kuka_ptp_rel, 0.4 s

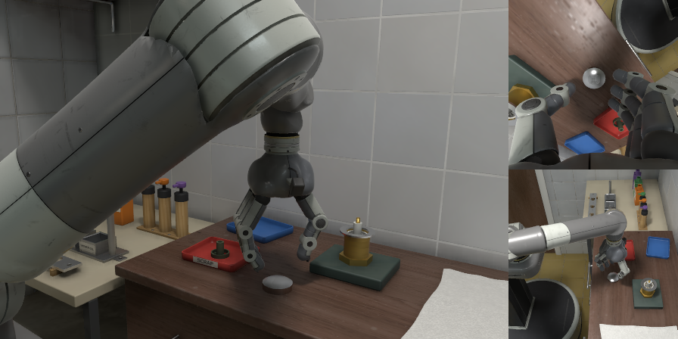R joints 75 52 92 109 -82 96 -132, 530 -106 72, 0 0 -100, -71 71 0, 63, tips 0 -44 176, 30 42 178, 0 42 178, -30 42 178. Torso joints 609. Base. Camera -94 -497 369, 80 57 -20, 58 -81 1

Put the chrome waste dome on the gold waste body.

PTP_REL {A1 -0.13, A2 0.15, A3 -0.42, A4 0.40, A5 -0.13, A6 -0.63, A7 1.04}
GRIP(63.9)
